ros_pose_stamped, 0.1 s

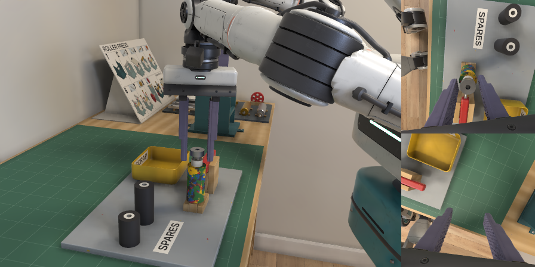R 378 -410 205, 0 0 -100, 0 -100 0, 60. L 437 -120 131, 0 0 -100, 100 2 0, 38. Camera 450 551 393, -3 -95 -31, -100 1 4
right_pose: {position: {x: 0.3783, y: -0.4100, z: 0.2047}, orientation: {x: 1.000, y: 0.000, z: 0.001, w: 0.000}}
right_gripper: {position: 0.0596}
left_pose: {position: {x: 0.4375, y: -0.1196, z: 0.1307}, orientation: {x: -0.702, y: -0.713, z: 0.002, w: 0.001}}
left_gripper: {position: 0.0382}

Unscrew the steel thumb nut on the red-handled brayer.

right_pose: {position: {x: 0.3784, y: -0.4100, z: 0.2047}, orientation: {x: 1.000, y: -0.001, z: 0.000, w: 0.000}}
left_pose: {position: {x: 0.4375, y: -0.1196, z: 0.1307}, orientation: {x: -0.846, y: -0.533, z: 0.002, w: 0.001}}
